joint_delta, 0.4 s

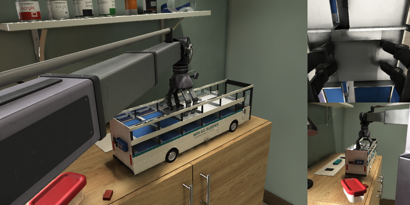R joints -71 239 243 -1 -91 123, 368 904 167, 1 -2 -100, 61 -79 2, 70, tips 18 -43 146, 18 43 146, -18 44 146, -18 -43 147. Torso joints 883. Camera 292 -30 539, -4 94 -34, 100 2 -5

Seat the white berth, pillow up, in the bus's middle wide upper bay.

R494504504464474505464t500519500i500480500m500480500r500519500
